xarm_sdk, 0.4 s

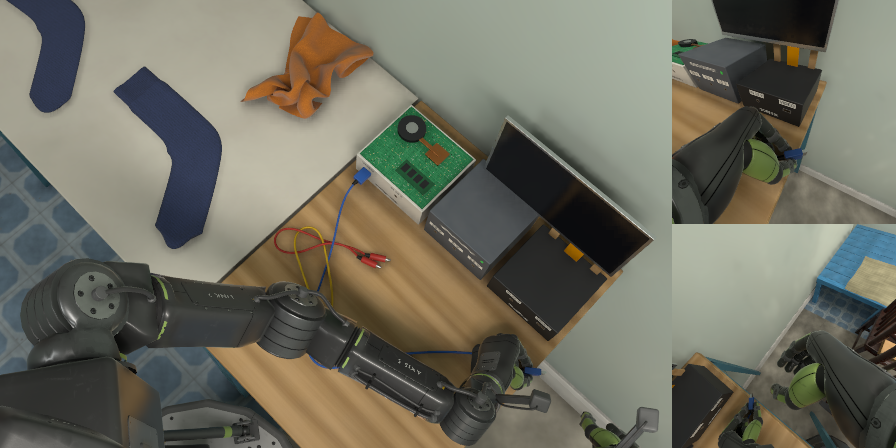R 693 -3 178, 6 63 -78, 73 -56 -39, 26, tips 15 26 124, 21 67 125, 4 67 126, -12 68 122, -28 70 109. L 658 121 17, 57 -12 -81, -20 -98 1, 3, tips 15 -28 125, 17 -50 125, 6 -44 68, -9 -40 61, -21 -39 55. Base. Camera 301 -54 1294, 6 35 -93, 98 -17 0
right.set_servo_cartesian([693.2, -2.6, 178.0, -153.2, -29.5, 38.4])
right.set_gripper_position(230)
right.move_thumb(14.8, 26.3, 124.3)
right.move_index(20.9, 67.4, 125.5)
right.move_middle(4.1, 67.4, 125.7)
right.move_ring(-12.4, 68.2, 121.7)
right.move_little(-27.6, 69.9, 109.2)
left.set_servo_cartesian([658.2, 121.0, 16.8, 179.5, -35.8, -11.5])
left.set_gripper_position(28)
left.move_thumb(14.5, -28.4, 124.5)
left.move_index(16.9, -49.7, 125.0)
left.move_middle(6.2, -43.5, 68.3)
left.move_ring(-9.5, -40.1, 60.7)
left.move_little(-21.1, -39.5, 54.9)
base.move(0.0, 0.0, 0.0)

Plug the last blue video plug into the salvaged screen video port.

right.set_servo_cartesian([693.1, -2.5, 178.0, -153.3, -29.5, 38.5])
right.set_gripper_position(231)
right.move_thumb(14.7, 26.3, 124.6)
right.move_index(20.9, 67.5, 125.5)
right.move_middle(4.1, 67.5, 125.7)
right.move_ring(-12.5, 68.3, 121.8)
right.move_little(-27.5, 70.3, 109.1)
left.set_servo_cartesian([658.6, 121.7, 35.5, 179.6, -35.9, -11.5])
left.set_gripper_position(0)
left.move_thumb(15.0, -37.7, 122.3)
left.move_index(16.9, -47.6, 123.9)
left.move_middle(6.2, -44.5, 66.4)
left.move_ring(-10.4, -41.4, 59.2)
left.move_little(-21.1, -40.7, 53.4)
base.move(-0.1, -0.1, 0.0)
